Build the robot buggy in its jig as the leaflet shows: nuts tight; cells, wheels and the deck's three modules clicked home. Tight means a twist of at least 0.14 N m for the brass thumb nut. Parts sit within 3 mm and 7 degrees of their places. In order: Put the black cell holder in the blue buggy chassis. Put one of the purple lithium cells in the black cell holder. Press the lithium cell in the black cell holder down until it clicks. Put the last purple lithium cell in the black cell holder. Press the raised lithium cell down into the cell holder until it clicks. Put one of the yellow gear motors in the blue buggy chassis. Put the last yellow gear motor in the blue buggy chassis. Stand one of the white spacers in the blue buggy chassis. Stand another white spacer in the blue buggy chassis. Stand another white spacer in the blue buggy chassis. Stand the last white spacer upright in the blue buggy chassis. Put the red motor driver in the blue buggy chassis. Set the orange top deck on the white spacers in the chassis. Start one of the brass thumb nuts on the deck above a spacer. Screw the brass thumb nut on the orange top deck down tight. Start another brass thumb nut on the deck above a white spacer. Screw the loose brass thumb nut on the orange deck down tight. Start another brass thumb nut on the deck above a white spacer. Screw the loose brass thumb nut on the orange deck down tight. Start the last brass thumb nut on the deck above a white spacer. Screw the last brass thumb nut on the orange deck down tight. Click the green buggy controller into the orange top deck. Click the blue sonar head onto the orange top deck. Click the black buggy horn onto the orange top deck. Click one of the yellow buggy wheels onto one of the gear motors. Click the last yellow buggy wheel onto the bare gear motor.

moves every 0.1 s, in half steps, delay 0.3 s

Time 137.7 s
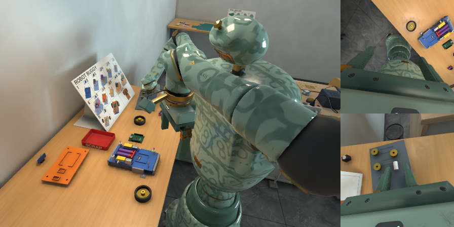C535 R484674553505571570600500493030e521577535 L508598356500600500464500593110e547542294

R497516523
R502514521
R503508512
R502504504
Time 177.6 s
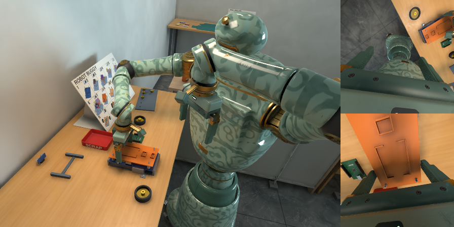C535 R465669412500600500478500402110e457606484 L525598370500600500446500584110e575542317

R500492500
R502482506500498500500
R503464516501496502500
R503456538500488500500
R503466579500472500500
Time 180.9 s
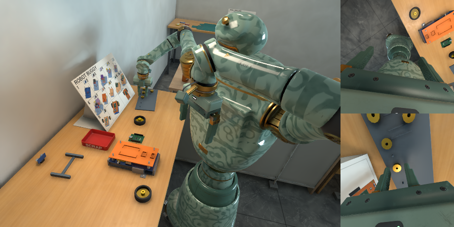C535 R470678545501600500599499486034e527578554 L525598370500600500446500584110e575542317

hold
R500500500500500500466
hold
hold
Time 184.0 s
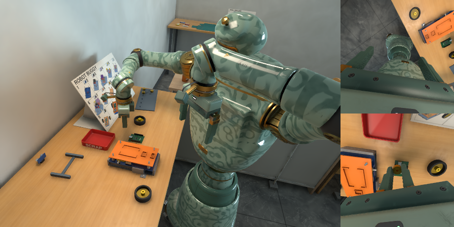C535 R459659435500600501467499594020e463603508 L525598370500600500446500584110e575542317

R497500477498486501500
hold
hold
hold
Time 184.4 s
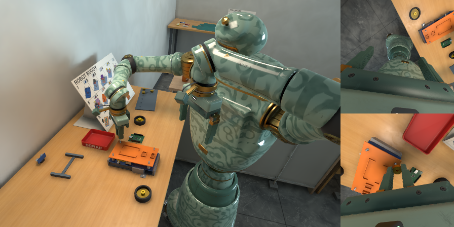C535 R457659423500600500446500584020e458604496 L525598370500600500446500584110e575542317

R503498501
hold
R503502503
R506506504
R507510506
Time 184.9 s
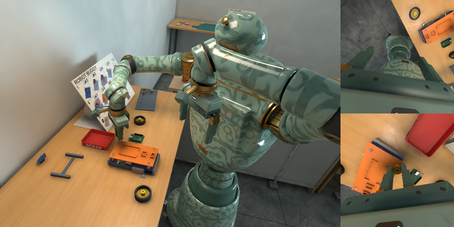C535 R457659423500600500446500584020e458604496 L525598370500600500446500584110e575543317

R506508504
R505508502
R503510501
R500512500
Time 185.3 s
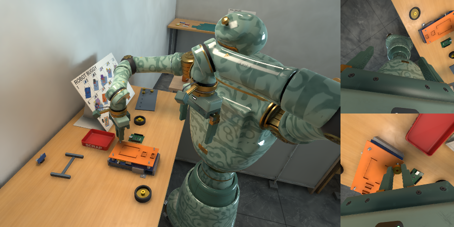C535 R458660424500600500446500584020e459604497 L525598370500600500446500584110e575543317

R497510499
R499506498
R500506500
R501508502
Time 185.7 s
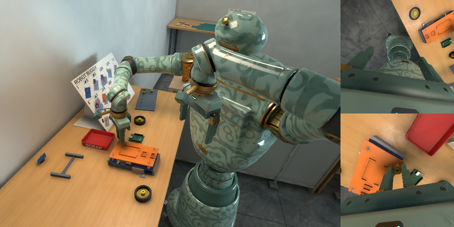C535 R459662424500600500446500584020e459605496 L525598370500600500446500584110e575543317

R501512502
R501514502
R500500500
hold
hold
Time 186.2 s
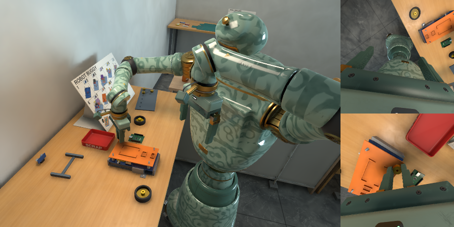C535 R458662424499600500446500584020e459606497 L525598370500600500446500584110e575543317

hold
hold
hold
R503500501
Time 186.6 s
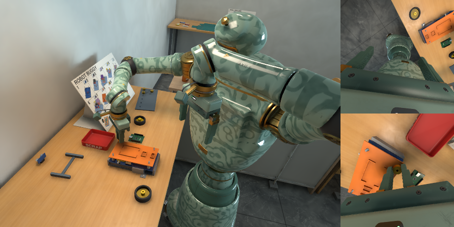C535 R458663423500600500446500584020e459606496 L525598370500600500446500584110e575543317

R503504501
R503508501
R503512501
R500512500
R502506499499500498500
hold
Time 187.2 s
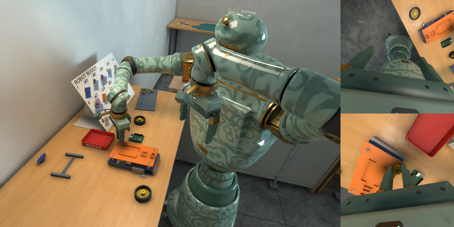C535 R458663424499600500446500584020e459606496 L525598370500600500446500584110e575543317

hold
R500500500500500500500
hold
hold
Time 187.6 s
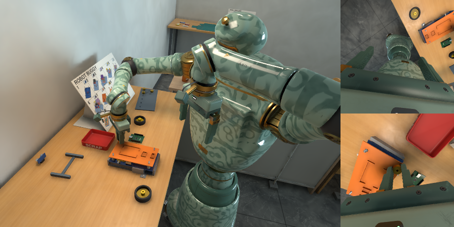C535 R458664424500600500446500584020e459606497 L525598370500600500446500584110e575543317

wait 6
R502500499500546500500
R503500501500592500500
R503500501500614500500
R502500499500616500500
R502500499498614501500e509532501
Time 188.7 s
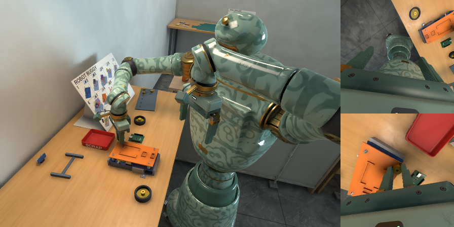C535 R458665424500600500465500594020e459608496 L525598370500600500446500584110e575543317

R502500499498614501500
R502500499498614501500
R502500499498614501500e506516499
R502500499498616501500e503504501
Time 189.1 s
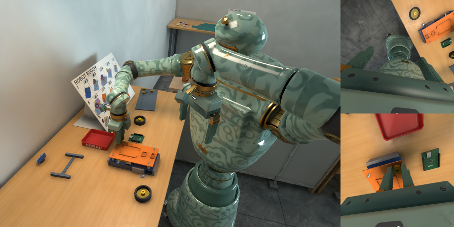C535 R458665424500600500555500584020e461614496 L525598370500600500446500584110e575543317

R502500499498614501500e501500502
R502500499498616501500e501502502
R502500499498614501500e501502502
R502500499499614503500e500498500
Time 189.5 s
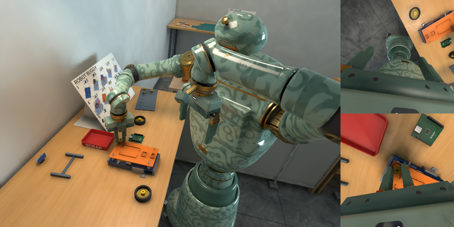C535 R458665424500600500596500527020e462615496 L525598370500600500446500584110e575542317

R502500499499616503500e500498500
R500500500498614501500e500500500
R500500500500614500500e499502498
R500500500500614500500e499502498
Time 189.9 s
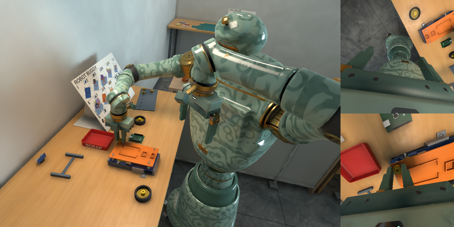C535 R459665424500600500585500447020e462615496 L525598370500600500446500584110e575542317

R500500500500614500500e502502499
R500500500500616500500e501502497
R500500500500614500500e500500500
R500500500500614500500e498498501
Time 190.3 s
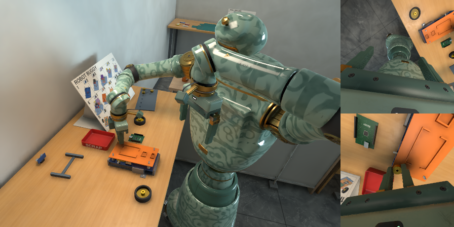C535 R459665424500600500518500402020e462616496 L525598370500600500446500584110e575543317

R500500500500616500500e500500500
R501500502500614500500e500502500
R501500502500616500500e500498500
R501500502500614500500
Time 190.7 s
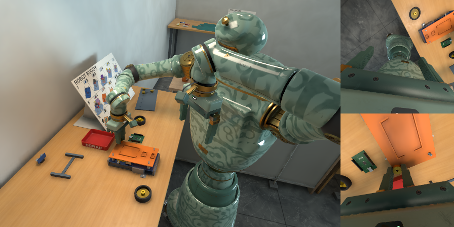C535 R459665423500600500440500420020e462616496 L525598370500600500446500584110e575543317

R500500500501614502500
R502500499501616502500
R502500499498608501500
R500500500498568501500
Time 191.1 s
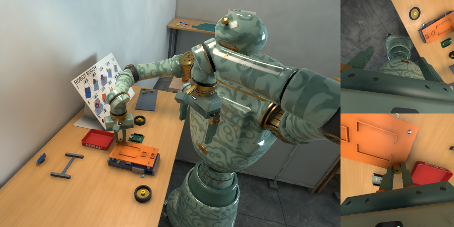C535 R458665424501600500401501490020e462617496 L525598370500600500446500584110e575542317

R502500499500526500500
hold
R502500499500500500500
R502500499500492500510
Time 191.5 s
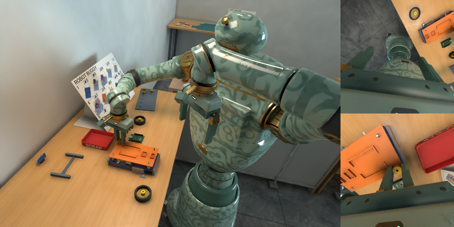C535 R458665424500600500413500549020e464621495 L525598370500600500446500584110e575543317

R503500501500452500507
R503500501500406500500
R500500500500382500500
R500500500500378500500
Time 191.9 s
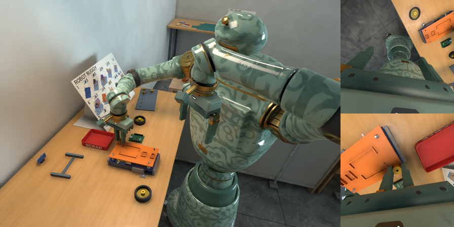C535 R459665424501600500411501545030e464621495 L525598370500600500446500584110e575543317

R500498500500376500500
R500498500500378500500
R500498500500378500500
R500498500500378500500
